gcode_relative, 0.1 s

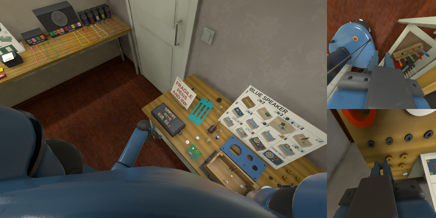R 191 -702 807, 24 -19 -95, 61 79 0, 13. L 356 166 697, 0 0 -100, 93 -36 0, 20. Base. Camera 97 11 1586, 50 9 -86, 17 -98 0

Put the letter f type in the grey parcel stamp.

T1 G91 G1 X8.9 Y13.6 Z9.5 A-0.5 B-0.1 C1.8 S11.6
